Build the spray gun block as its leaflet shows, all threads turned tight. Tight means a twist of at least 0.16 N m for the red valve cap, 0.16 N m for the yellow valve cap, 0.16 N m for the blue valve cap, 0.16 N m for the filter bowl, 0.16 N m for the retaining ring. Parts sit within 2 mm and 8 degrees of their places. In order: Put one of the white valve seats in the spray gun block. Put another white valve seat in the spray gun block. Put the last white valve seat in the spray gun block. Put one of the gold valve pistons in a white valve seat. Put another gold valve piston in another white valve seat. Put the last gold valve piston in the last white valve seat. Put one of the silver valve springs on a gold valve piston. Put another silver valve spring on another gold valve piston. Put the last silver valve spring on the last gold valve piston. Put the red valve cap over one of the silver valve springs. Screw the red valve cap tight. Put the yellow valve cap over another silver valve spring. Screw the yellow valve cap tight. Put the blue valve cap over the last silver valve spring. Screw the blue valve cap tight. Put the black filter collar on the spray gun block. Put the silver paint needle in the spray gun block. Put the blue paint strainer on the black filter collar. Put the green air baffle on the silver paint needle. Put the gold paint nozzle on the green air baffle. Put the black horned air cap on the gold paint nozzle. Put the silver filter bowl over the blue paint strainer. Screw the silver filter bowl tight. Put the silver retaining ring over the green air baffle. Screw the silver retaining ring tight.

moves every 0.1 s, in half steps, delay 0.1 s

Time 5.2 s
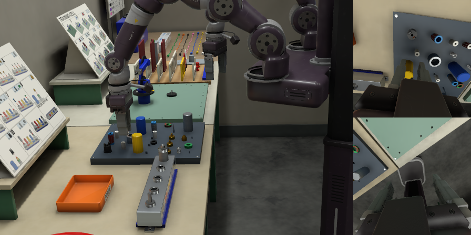C521 R527629693499600500550500587094e565513687 L448651614501600500513500599030e492538608

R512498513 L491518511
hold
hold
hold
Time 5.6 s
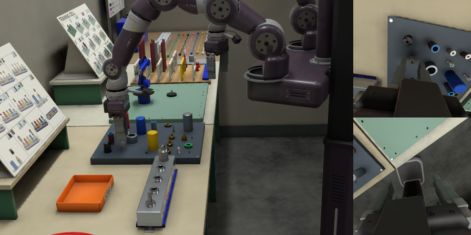C521 R529629695500600500550500587094e566513689 L445654616500600500510500599030e489543610

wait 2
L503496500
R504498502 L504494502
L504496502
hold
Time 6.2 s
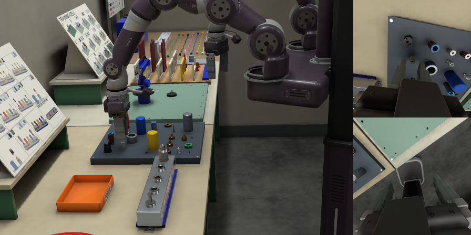C521 R528629695500600500550500587094e566513689 L446654616499600500510500599030e489543610

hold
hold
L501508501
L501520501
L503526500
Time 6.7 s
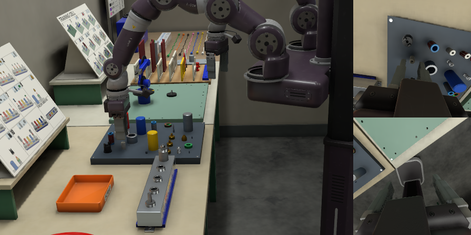C521 R529629695500600500550500587094e566513689 L446655616499600500510500599030e489543610

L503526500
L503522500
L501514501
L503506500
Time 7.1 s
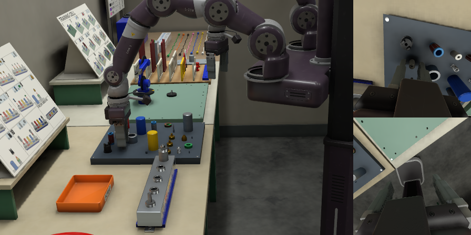C521 R529629695500600500550500587094e566513689 L445660616500600500510500599030e487548610

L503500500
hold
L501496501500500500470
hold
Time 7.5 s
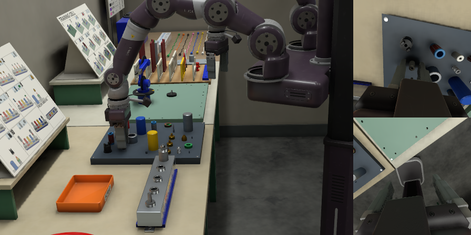C521 R529629695500600500550500587094e566513689 L445661616499600500510500599030e487548610

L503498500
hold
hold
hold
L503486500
